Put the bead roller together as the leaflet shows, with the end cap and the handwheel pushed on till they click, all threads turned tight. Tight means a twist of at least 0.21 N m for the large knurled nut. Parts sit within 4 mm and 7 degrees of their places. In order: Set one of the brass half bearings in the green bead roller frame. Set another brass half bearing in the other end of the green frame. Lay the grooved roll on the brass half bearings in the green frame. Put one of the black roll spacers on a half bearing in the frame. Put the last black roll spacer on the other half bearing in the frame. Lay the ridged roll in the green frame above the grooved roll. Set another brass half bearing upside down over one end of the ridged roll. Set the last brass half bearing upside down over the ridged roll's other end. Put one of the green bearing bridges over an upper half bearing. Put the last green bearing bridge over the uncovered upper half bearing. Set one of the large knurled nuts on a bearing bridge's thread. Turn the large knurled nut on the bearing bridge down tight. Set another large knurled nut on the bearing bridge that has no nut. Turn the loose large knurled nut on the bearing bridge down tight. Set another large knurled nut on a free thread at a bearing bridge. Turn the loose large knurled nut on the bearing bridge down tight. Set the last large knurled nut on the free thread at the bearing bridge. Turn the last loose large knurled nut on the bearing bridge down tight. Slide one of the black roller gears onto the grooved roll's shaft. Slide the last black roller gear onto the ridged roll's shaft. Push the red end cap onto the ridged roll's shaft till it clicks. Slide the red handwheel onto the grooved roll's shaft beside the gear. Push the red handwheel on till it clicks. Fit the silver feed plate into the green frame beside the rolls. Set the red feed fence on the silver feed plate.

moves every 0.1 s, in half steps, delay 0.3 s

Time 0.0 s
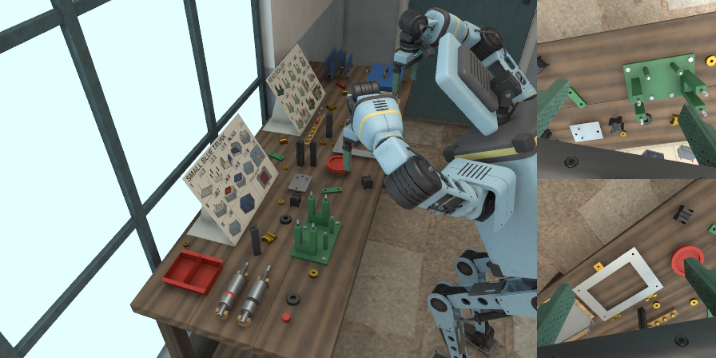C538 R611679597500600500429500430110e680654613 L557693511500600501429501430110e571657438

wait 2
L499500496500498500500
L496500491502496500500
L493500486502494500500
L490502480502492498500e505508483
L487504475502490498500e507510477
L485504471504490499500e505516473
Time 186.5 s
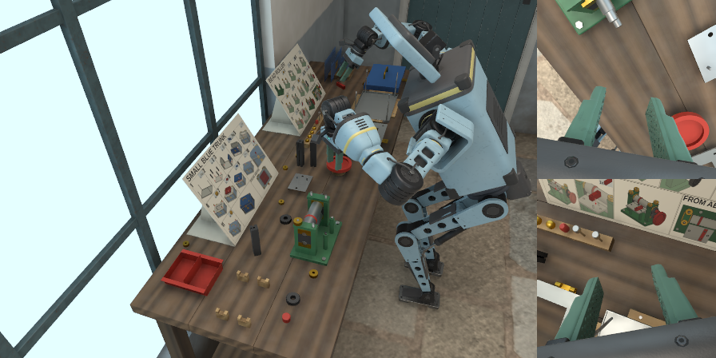C538 R572726715447585493487500599050e669692752 L544722546499600500460500592042e581698486

hold
B500499500
B501495500
B503490500
B505485500
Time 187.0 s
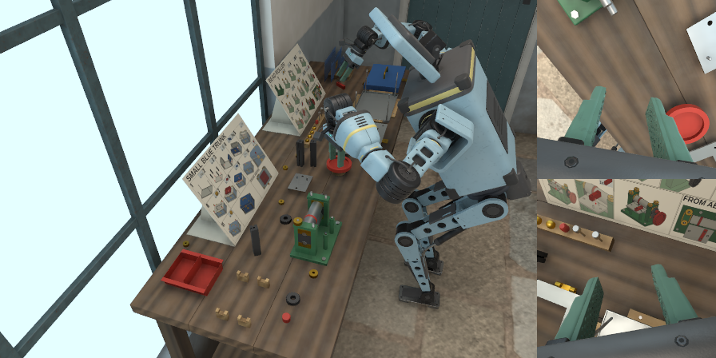C538 R572726715447585493487500599050e669692752 L545722548500600500461500592042e580697486

B506479499
B507474499
B508471499
B510468500
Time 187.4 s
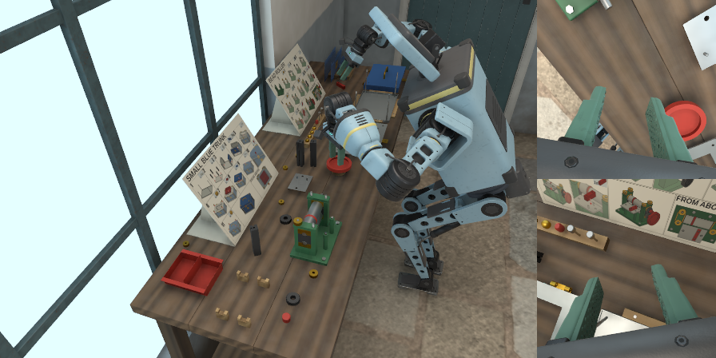C538 R573725720447585493487500599050e670692758 L546722553500600500461500592042e581697493

B510466500
B510464499
B510464499
B511464499
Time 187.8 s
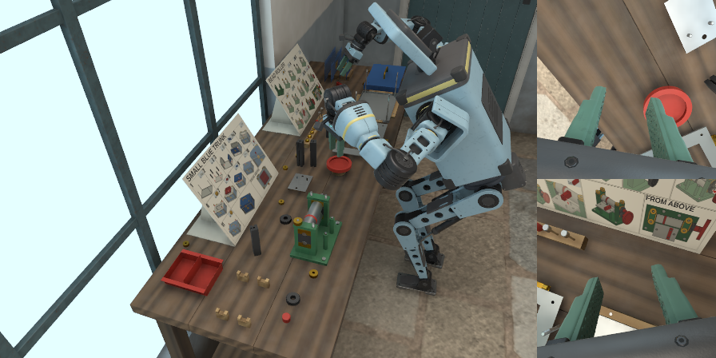C538 R575725733447585493487500599050e672692772 L547722567500600500461500592042e582697507

B510465499
B509468499
B508471500
B508474500
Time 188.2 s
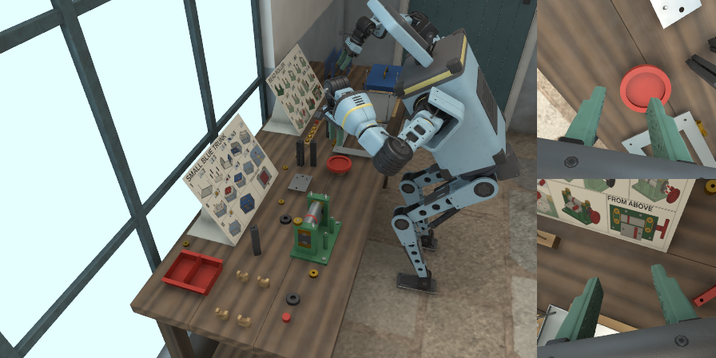C538 R577725748447585494487500599050e674692784 L549721582500600500461500592042e583697520

B507479500
B505484499
B503489499
B501494500
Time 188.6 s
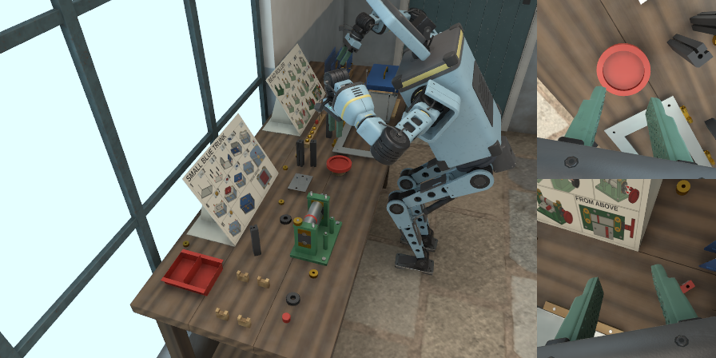C538 R579726763447585494487500599050e676692800 L551721597500600500461500592042e585697536

R500498498
hold
hold
hold
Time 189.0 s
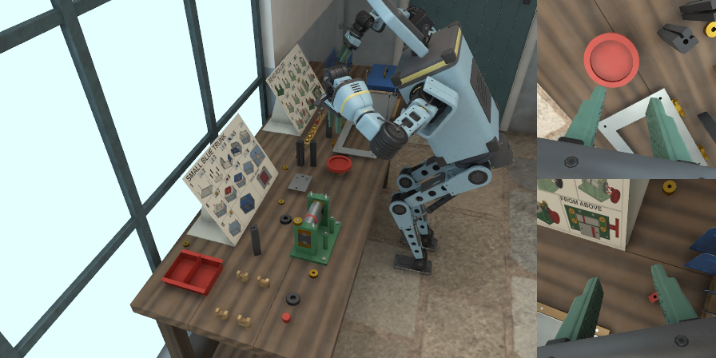C538 R579726768447585494488500599050e677692803 L551721601500600500461500592042e585697539

hold
R476508518500502500494
R451516533500504500500
R432524545500506500500
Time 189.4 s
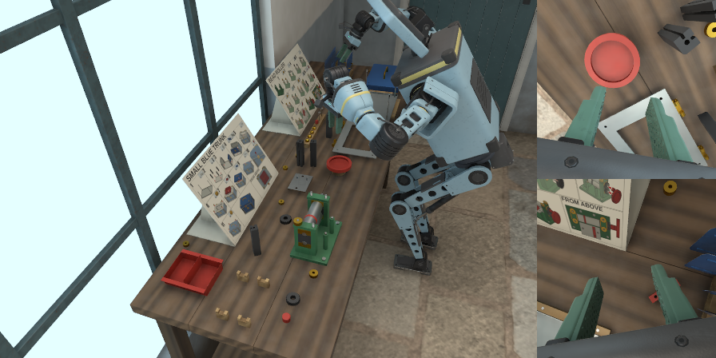C538 R579725767447585494488500599050e677692803 L551722601500600500461500592042e585697539

R424526554500508500500
R420530553500510500500e445504489
R419534549502510500500e440500484
R418540545502510502500
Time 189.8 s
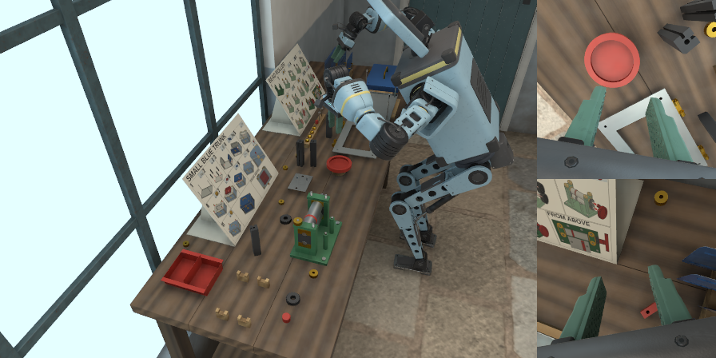C538 R568729775448585495491500600044e668694802 L551722601500600500461500592042e585697539

R420546541500510502500
R422552535500510502500
R425560528502510500500
R433560519502508500500
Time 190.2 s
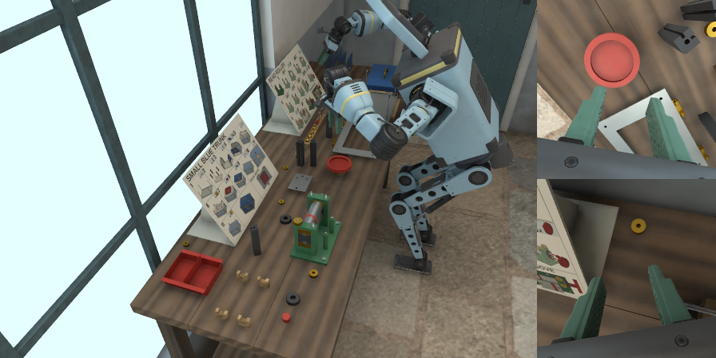C538 R551737785447585499498500600044e654696798 L551722601500600500461500592042e585698539

R444556513
R457546510500502502500
R470534506
R485516503
